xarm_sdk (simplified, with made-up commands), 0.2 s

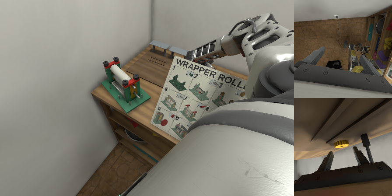R 313 -724 862, -28 -77 -57, 94 -34 0, 62. L 262 308 1148, 0 0 -100, 0 -100 0, 110. Base. Head -40 51. Camera 98 -49 1343, 48 -40 -78, -64 -77 0
right.set_servo_cartesian([313.0, -723.8, 862.3, 179.9, 54.9, 70.0])
right.set_gripper_position(480)
left.set_servo_cartesian([262.2, 307.8, 1148.4, 180.0, 0.0, 0.0])
left.set_gripper_position(850)
base.move(0.0, 0.0, 0.0)
head.move(-40.0, 50.9)

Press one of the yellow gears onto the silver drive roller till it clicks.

right.set_servo_cartesian([315.2, -723.7, 847.9, 179.9, 54.9, 70.0])
left.set_servo_cartesian([262.5, 307.7, 1148.3, 180.0, 0.0, 0.0])
base.move(0.1, 0.0, 0.0)
